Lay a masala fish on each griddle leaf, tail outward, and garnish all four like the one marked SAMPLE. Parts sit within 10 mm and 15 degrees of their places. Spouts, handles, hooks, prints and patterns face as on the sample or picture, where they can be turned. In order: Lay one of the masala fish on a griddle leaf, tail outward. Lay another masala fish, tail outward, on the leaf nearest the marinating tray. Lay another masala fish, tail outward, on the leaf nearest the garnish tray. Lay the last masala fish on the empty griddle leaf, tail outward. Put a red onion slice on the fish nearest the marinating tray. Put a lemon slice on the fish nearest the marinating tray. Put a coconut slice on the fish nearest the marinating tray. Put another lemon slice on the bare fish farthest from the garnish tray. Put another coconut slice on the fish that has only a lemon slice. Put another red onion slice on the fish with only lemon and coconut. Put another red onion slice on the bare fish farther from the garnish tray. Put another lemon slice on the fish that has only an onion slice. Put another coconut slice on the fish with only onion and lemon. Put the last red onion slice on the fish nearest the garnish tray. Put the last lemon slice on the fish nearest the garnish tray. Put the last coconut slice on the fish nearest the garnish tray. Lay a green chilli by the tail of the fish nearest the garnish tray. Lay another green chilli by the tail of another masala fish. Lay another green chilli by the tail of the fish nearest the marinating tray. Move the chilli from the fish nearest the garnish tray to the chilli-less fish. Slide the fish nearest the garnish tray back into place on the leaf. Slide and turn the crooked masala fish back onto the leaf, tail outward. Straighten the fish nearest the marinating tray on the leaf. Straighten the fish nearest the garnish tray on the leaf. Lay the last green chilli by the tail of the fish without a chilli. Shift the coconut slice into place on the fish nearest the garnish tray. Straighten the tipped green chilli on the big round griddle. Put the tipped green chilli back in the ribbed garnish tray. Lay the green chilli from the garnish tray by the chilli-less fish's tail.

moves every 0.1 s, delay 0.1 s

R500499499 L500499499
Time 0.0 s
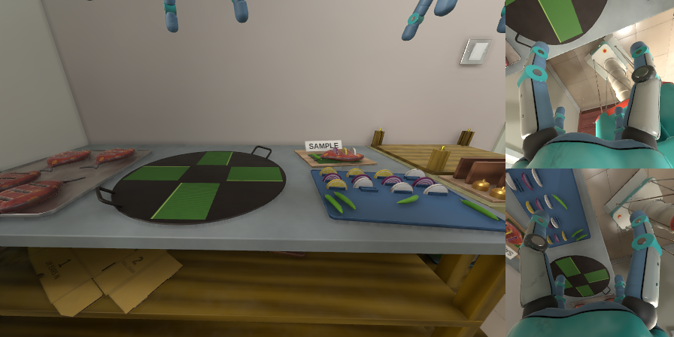C522 R566477311500600499408500460126t500427623i572500623m500572623r428500623e630437279 L482477306499600499592501539126t500573623i573500623m500427623r427500623e429435259 E477522

E509501
E531503
E563505
E596507
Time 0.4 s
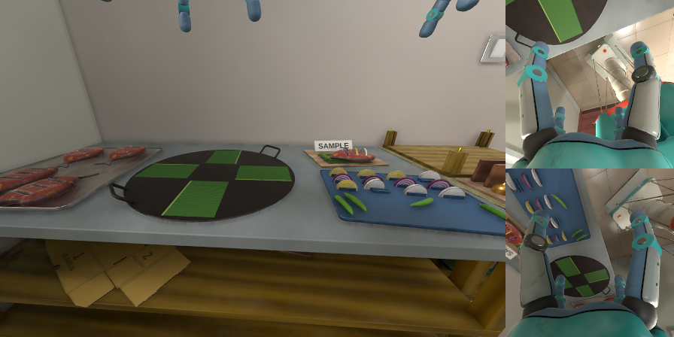C522 R573477306500600499406500467126t500427623i572500623m500572623r428500623e633437269 L488477307499600499595501532126t500573623i573500623m500427623r427500623e432435264 E481522

E623510
E639511
E642512
E632511
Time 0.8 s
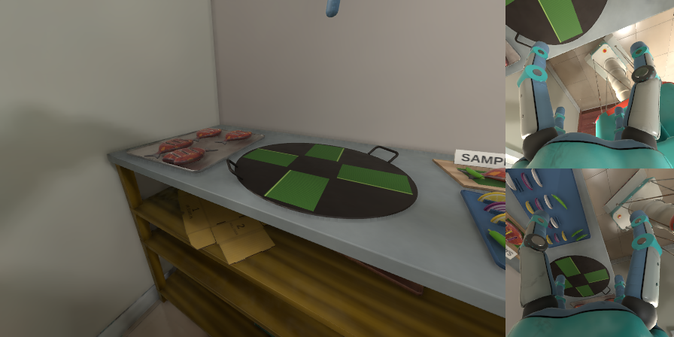C525 R605476259500600499402500519126t500427623i572500623m500572623r428500623e639436197 L532476303499600500598501480126t500573623i573500623m500427623r427500623e462434294 E511525

E610509
E578506
hold
hold
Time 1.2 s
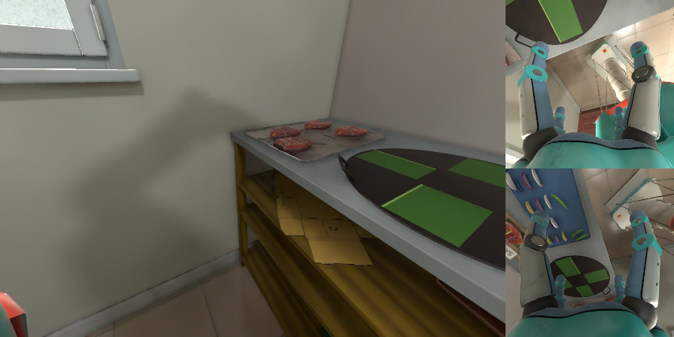C527 R609475208500600499422500562126t500427623i572500623m500572623r428500623e611435137 L566475280499600500578501437126t500573623i573500623m500427623r427500623e499433305 E539527

hold
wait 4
Li501500500r499500500
Li506500497r494500497
Li512500494r488500494
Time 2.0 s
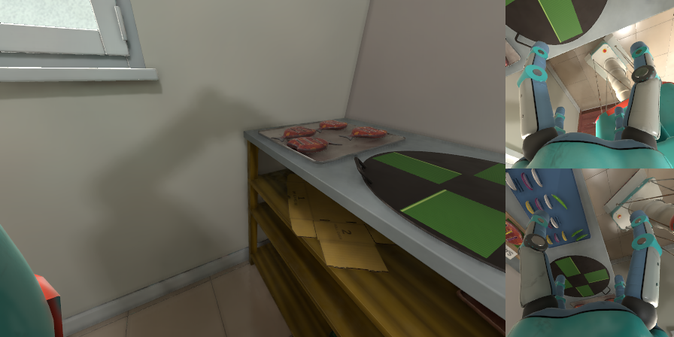C527 R609475205500600499423500564126t500427623i572500623m500572623r428500623e609435134 L567475279499600500576501435126t500573623i574500623m500427623r426500623e500433305 E540527

Li515500492r485500492
Li515500491r485500491
Li511500492r489500492
Li506500495r494500495
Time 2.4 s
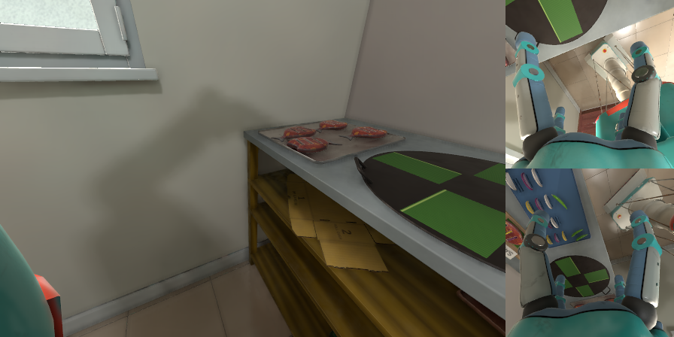C527 R609475205500600499423500564126t500427623i572500623m500572623r428500623e609435134 L567475279499600500576501435126t500573623i588500616m500427623r412500616e500433305 E540527

Li503500497r497500497
Li503500497r497500497
Li503500498r497500498 B500500498
B500500492
B501500482
Li504500496r496500496 B502500470
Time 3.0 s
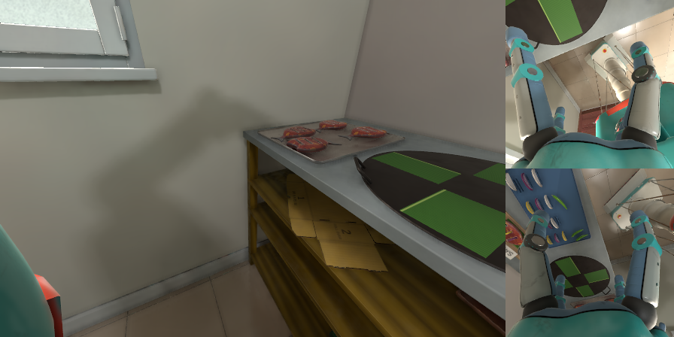C527 R609475205500600499423500564126t500427623i572500623m500572623r428500623e608435133 L567475279499600500576501435126t500573623i593500612m500427623r407500612e501433304 E540527

R499498497 L500498498 B503499460
R500499498 B503497452
L501499500 B503496444
L500499499 B504495438
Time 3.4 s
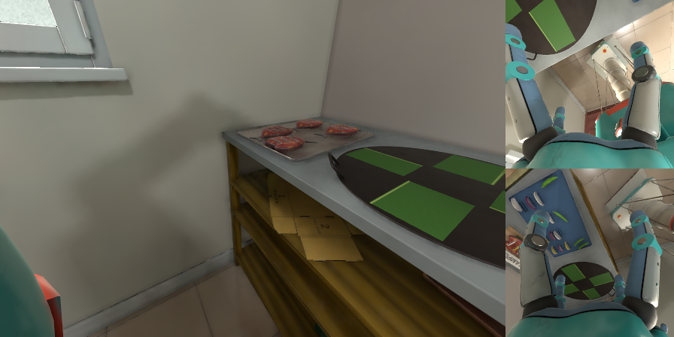C527 R609475205500600499423500564126t500427623i572500623m500572623r428500623e609435134 L567474278499600500576501435126t500573623i595500609m500427623r405500609e501433305 E540527

B505493434
R501499499 B505490433
B504488431
L500499500 B504486432
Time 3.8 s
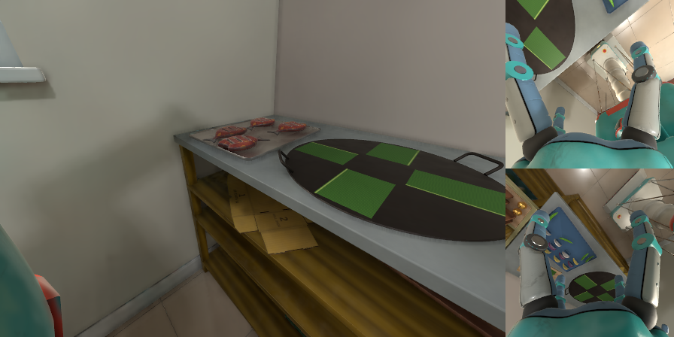C527 R609475205500600499423500564126t500427623i572500623m500572623r428500623e609435134 L567474278499600500576501435126t500573623i596500608m500427623r404500608e501433304 E540527

B504483433
B503481435
B503478438
B503476441
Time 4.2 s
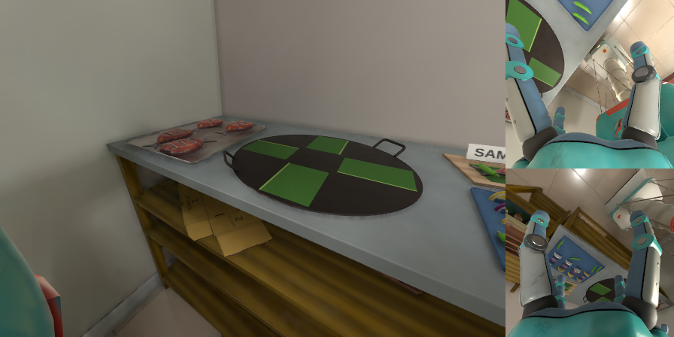C527 R609475205500600499423500564126t500427623i572500623m500572623r428500623e609436134 L567475278499600500576501435126t500573623i596500608m500427623r404500608e501433304 E540527

B504474447
B504472452
B505470459
B505469467
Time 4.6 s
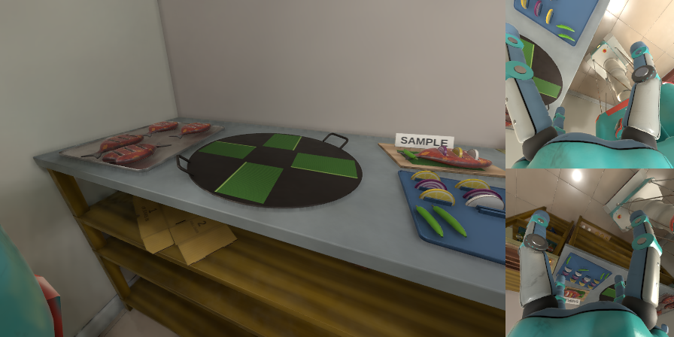C527 R609475205500600499423500564126t500427623i572500623m500572623r428500623e609436134 L567475278499600500576501435126t500573623i596500608m500427623r404500608e501433304 E540527

B506468476
R500499501 B506467486
B505466499
hold
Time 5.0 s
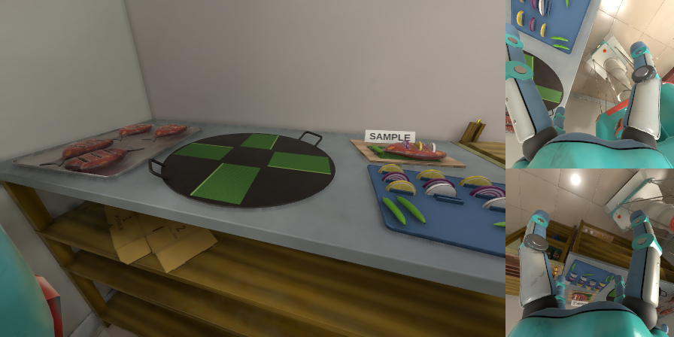C527 R609475205500600499423500564126t500427623i572500623m500572623r428500623e609435134 L567475278499600500576501435126t500573623i596500608m500427623r404500608e501433304 E540527

hold
R499498498
hold
hold
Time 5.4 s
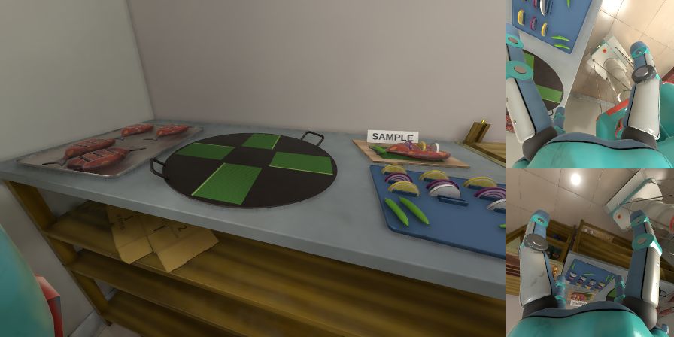C527 R609475205500600499423500564126t500427623i572500623m500572623r428500623e609435134 L567474278499600500576501435126t500573623i596500608m500427623r404500608e501433304 E540527

hold
hold
L498499500t500499500m500501500 B500500500
L491501505t500496501m500505502
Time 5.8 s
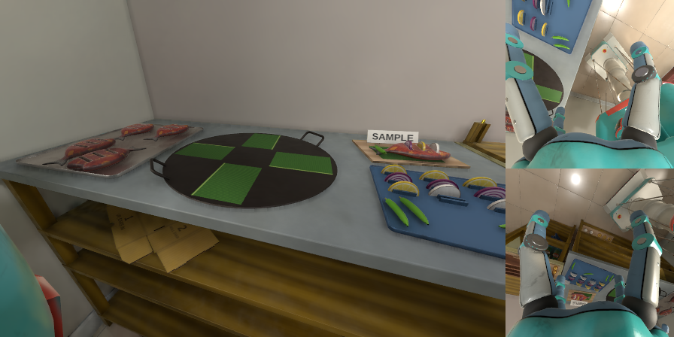C527 R609475205500600499423500564126t500427623i572500623m500572623r428500623e609435134 L567474278499600500576501435126t500573623i596500608m500427623r404500608e501433304 E540527

L482504509500500499500t500485504i498500502m500523505r502500502
R499499501 L473508522t500496501i500500501m500506502r500500501
R500499504 L465513530t500485503i498500502m500523503r502500502
L457514532t500505497i501500499m500491496r499500500
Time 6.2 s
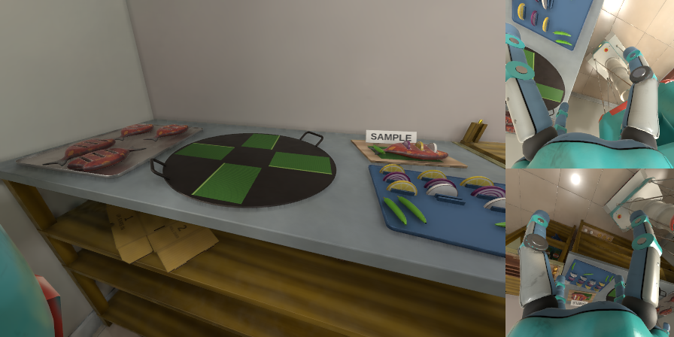C527 R609475205500600499423500564126t500427623i572500623m500572623r428500623e609435134 L560477284500600500576500435109t500563626i596500609m500440627r404500609e494433312 E540527

R498498497 L452514533t500495500i499500501m500508500r501500501
R499498496 L451515536t500509497i503500497m500486496r498500498
L452517538
R500499500 L452517538e446510522
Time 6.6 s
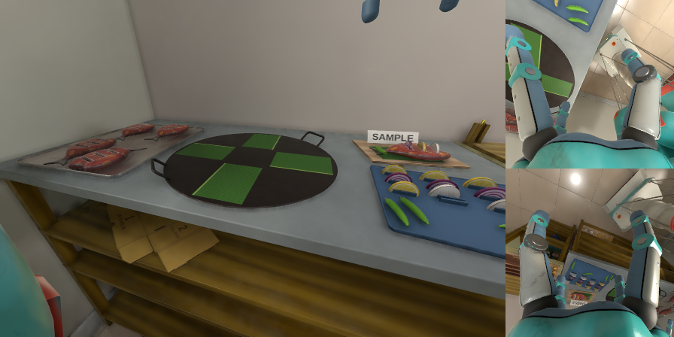C527 R609475205500600499423500564126t500427623i572500623m500572623r428500623e609435134 L538485301500600500576499435111t500564625i594500610m500440626r404500609e468439331 E540527

L451516537r498500498e444508516
L450516537i502500498
L450517537
L450516537501498500500
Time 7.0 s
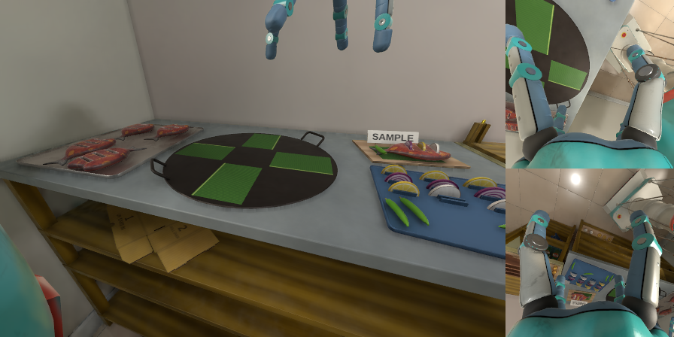C527 R609475205500600499423500564126t500427623i572500623m500572623r428500623e609435134 L519492316500600499576499435123t500568623i594500610m500432623r405500610e449442336 E540527

L450516535501496500500
L448516534500494501500i502500498
L447517533500493501500
L447517531500492500500
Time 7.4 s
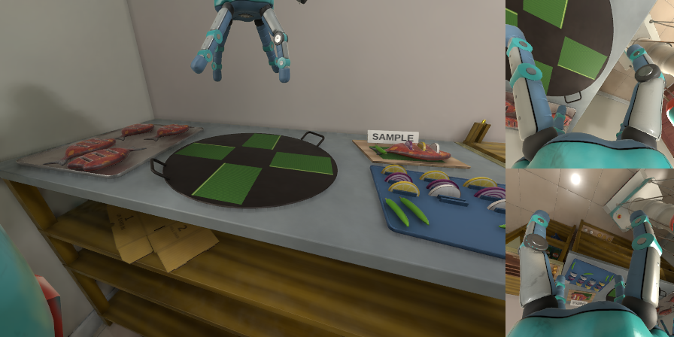C527 R609475205500600499423500564126t500427623i572500623m500572623r428500623e609435134 L496500332500600500580500440123t500568623i594500611m500432623r405500610e423447335 E540527

L446516529500492500500i502500498
L444516527501492500500
L443516526501492501500
L443516524500492501500i502500498
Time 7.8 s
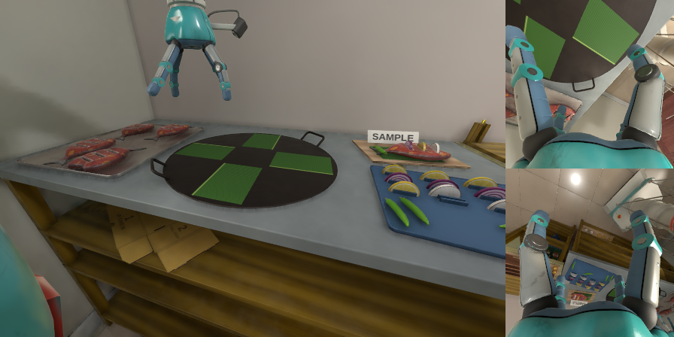C527 R609475205500600499423500564126t500427623i572500623m500572623r428500623e609435134 L469509347500600500587500451123t500568623i592500612m500432623r405500610e398449323 E540527

L443517523500492500500
L442517521500492500500i502500498
L441516520500492500500i502500498
L441516520501491500500
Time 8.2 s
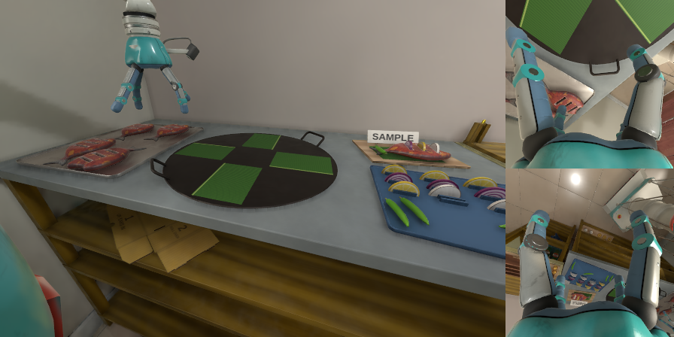C527 R609475205500600499423500564126t500427623i572500623m500572623r428500623e609435134 L447516356500600500592499461123t500568623i591500613m500432623r405500610e389447314 E540527

L442516520501491500500
L442516521500492500500
L442516521500492501500i504500497
L441517520500492501500
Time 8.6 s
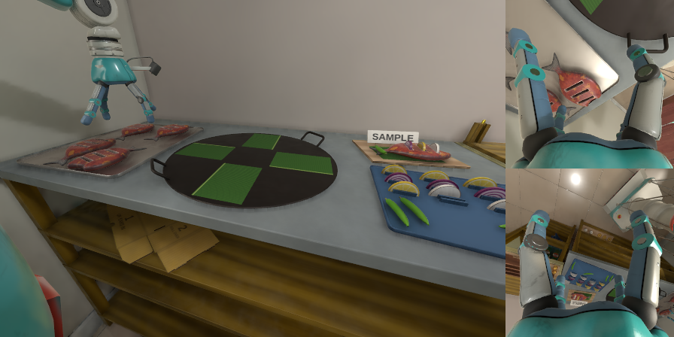C527 R609475205500600499423500564126t500427623i572500623m500572623r428500623e609435134 L421524365501600500596499473123t500568623i590500614m500432623r405500610e385445307 E540527

L442517520500492500500
L442516520500492500500i503500497
L443516520501492500500i503500497
L451515517501493500500i503500497
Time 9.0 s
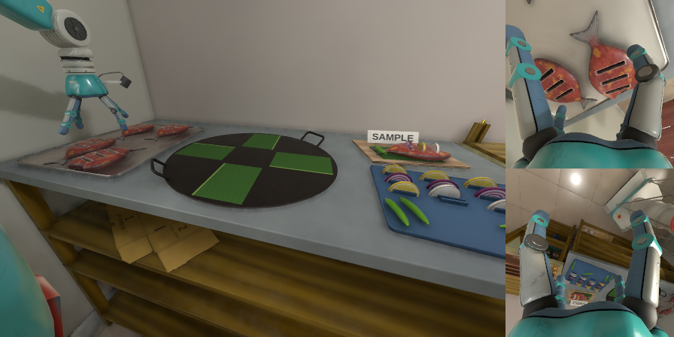C527 R609475205500600499423500564126t500427623i572500623m500572623r428500623e609435134 L392533376501600499599499487123t500568623i593500611m500432623r405500610e386449311 E540527

L461513514500495501500i502500498
L474510509500496501500
L486508505
L493504502501499500500i502500498
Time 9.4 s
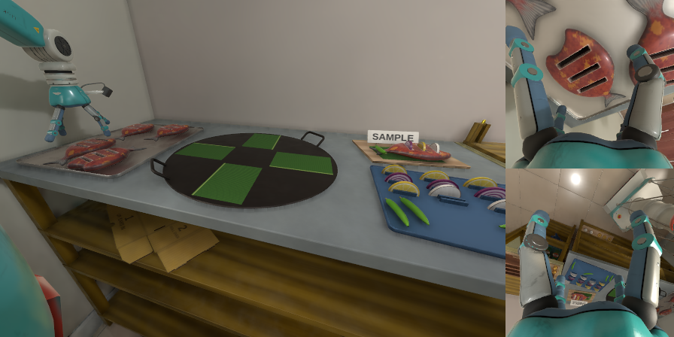C527 R609475205500600499423500564126t500427623i572500623m500572623r428500623e609435134 L377538381500600499600500495123t500568623i592500612m500432623r405500609e389455317 E540527

Li504500496
hold
hold
hold
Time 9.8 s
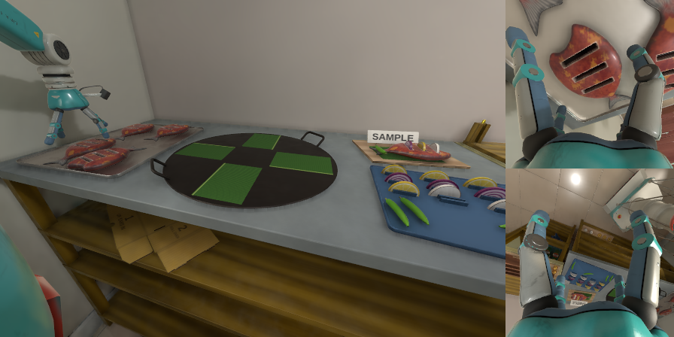C527 R609475205500600499423500564126t500427623i572500623m500572623r428500623e609435134 L376539381500600500600500495123t500568623i592500612m500432623r405500609e389455317 E540527

hold
L501497499
hold
hold
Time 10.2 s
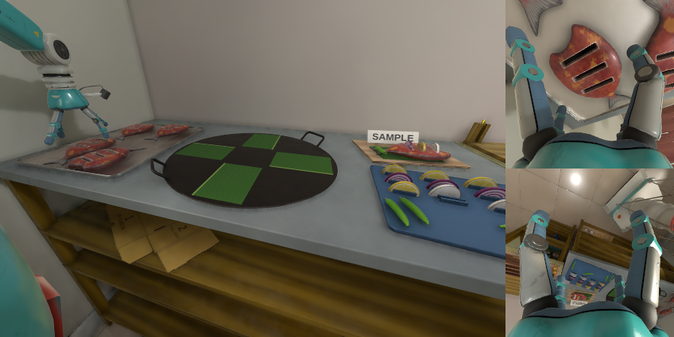C527 R609475205500600499423500564126t500427623i572500623m500572623r428500623e609435134 L376539381500600500600500495123t500568623i592500612m500432623r405500609e389455316 E540527

hold
L501506501500504500500
L502512502500507500500
L501514501500505500500
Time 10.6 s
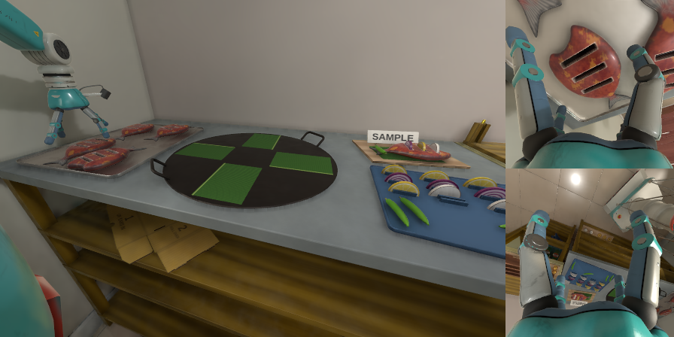C527 R609475205500600499423500564126t500427623i572500623m500572623r428500623e609435134 L376540382500600500600500493123t500568623i592500612m500432623r405500609e389455317 E540527

L500513500
L500512499
L499510500
L500506500
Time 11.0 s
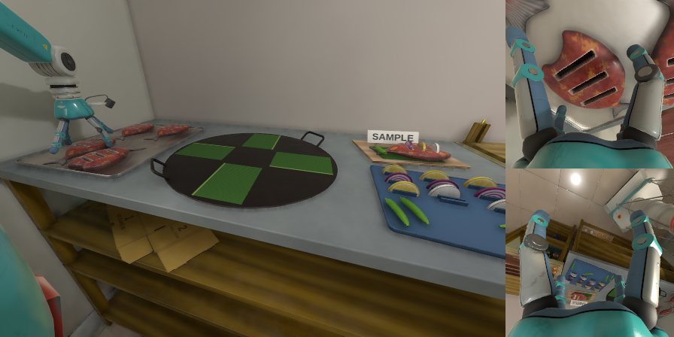C527 R609475205500600499423500564126t500427623i572500623m500572623r428500623e609435134 L377546382500600500599500488123t500568623i592500612m500432623r405500609e390459319 E540527

hold
hold
hold
Lt500496500m500504500r499500499
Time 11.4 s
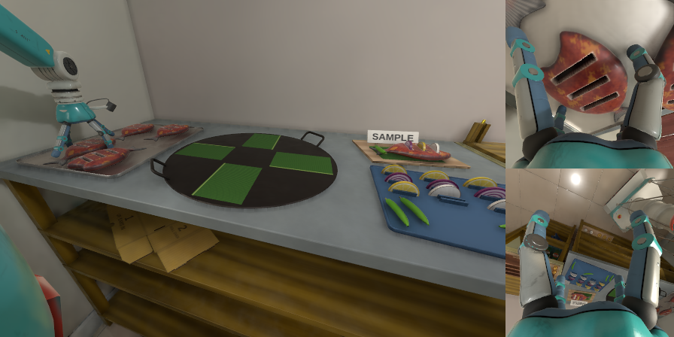C527 R609475205500600499423500564126t500427623i572500623m500572623r428500623e609435134 L377548382500600500599500488123t500568623i592500612m500432623r405500609e390460319 E540527

L499499500t500488500m500511500
Lt500488500m500511500
Lt500491500m500511500
Lt500499500m500501500
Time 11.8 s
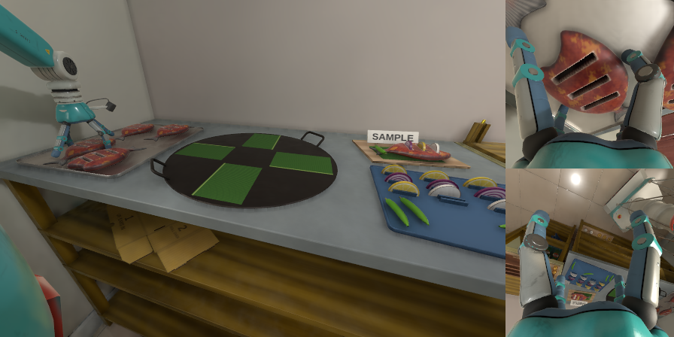C527 R609475205500600499423500564126t500427623i572500623m500572623r428500623e609435134 L377548382500600500599500488106t500559623i592500612m500440624r405500610e390460319 E540527

Lt500502501i503500497m500506501r499500499
Lt500497501i501500499m500511501r502500502
Lt500494501i498500502m500514501r505500504
L500498499t500492501i496500503m500511501r507500505
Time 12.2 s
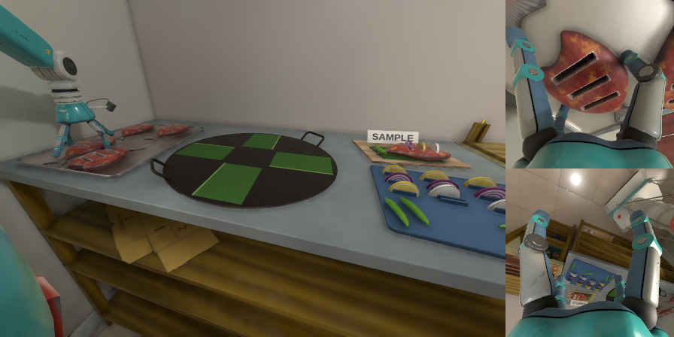C527 R609475205500600499423500564126t500427623i572500623m500572623r428500623e609435134 L377548382500600500599500488104t500560624i592500613m500443624r406500610e390460320 E540527

L500495499t500488500i496500503m500514500r506500505
L500489500t500488500i496500503r506500504
L501483500i496500502r506500504
L508477497500501500500i497500502m500514499
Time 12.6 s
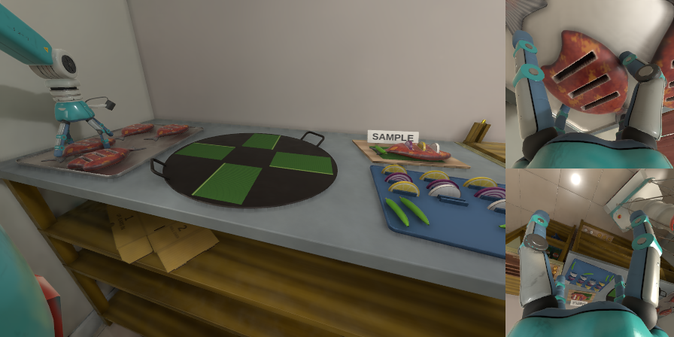C527 R609475205500600499423500564126t500427623i572500623m500572623r428500623e609435134 L377545382500600500599500488099t500557624i587500616m500445624r414500616e390458318 E540527

L517475494r505500503
L531481489500501500500i496500502
L544489485500502500500i497500502m500513500
L554495482499502500500
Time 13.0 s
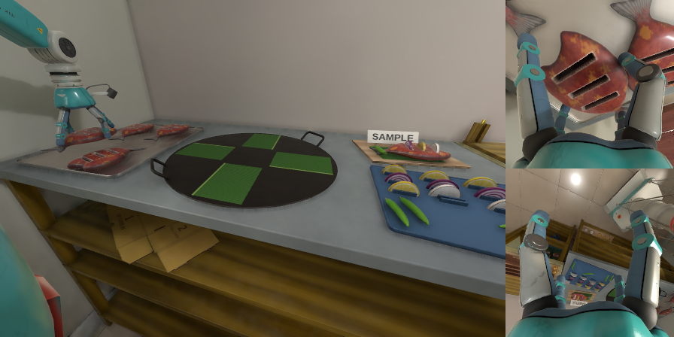C527 R609475205500600499423500564126t500427623i572500623m500572623r428500623e609435134 L385538379500600500599500487097t500557624i584500618m500446623r418500619e387452314 E540527

L560498480499503500500i498500501r502500501
L562498479500503500500i499500500
L563498479500502500500
L563499479500502500500i499500500r502500501
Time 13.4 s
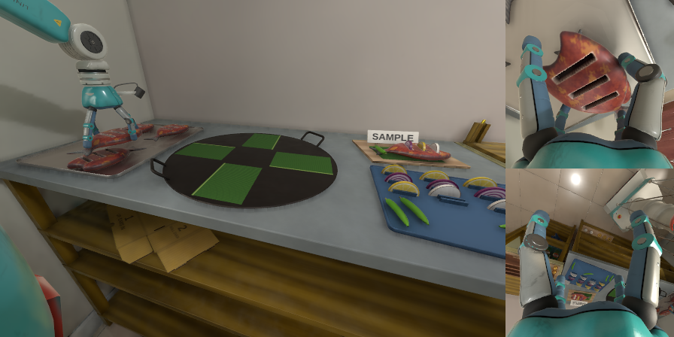C527 R609475205500600499423500564126t500427623i572500623m500572623r428500623e609435134 L414537369500600500598500482097t500556624i580500620m500446623r420500620e387448312 E540527

L562499479500503499500i497500501
L562499479500503499500
L563498479499502500500t500490500i496500502m500514500r502500501
L563498479499502500500e522513524
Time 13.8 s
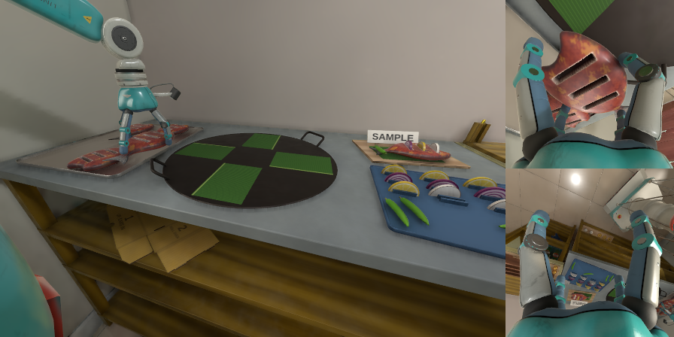C527 R609475205500600499423500564126t500427623i572500623m500572623r428500623e609435134 L441537360500600500598500478097t500557623i578500621m500446623r421500620e392453319 E540527

L562499479500503499500e529512526
L562498479500503499500
L561498479500503500500
L558499480500502500500
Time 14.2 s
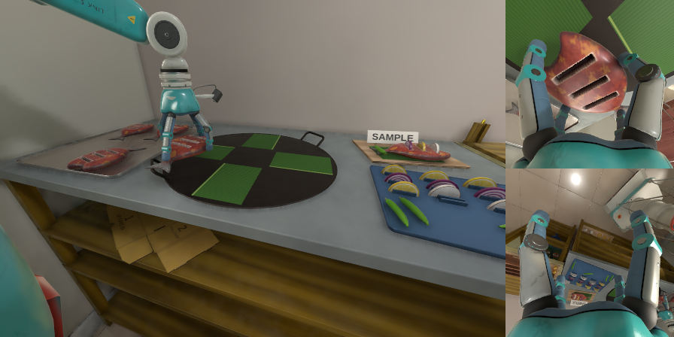C527 R609475205500600499423500564126t500427623i572500623m500572623r428500623e609435134 L469537351500600500597500474097t500556623i576500622m500446623r421500621e407459331 E540527

L552501483500502499500
L540507487500502499500
L528512490
L514514494500501500500e517507505
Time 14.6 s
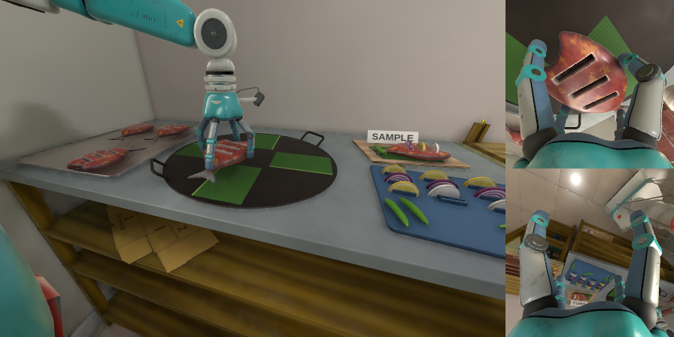C527 R609475205500600499423500564126t500427623i572500623m500572623r428500623e609435134 L490539344500600500596500471097t500556623i575500622m500446623r421500621e421466338 E540527

L504512498
L500506500
hold
hold
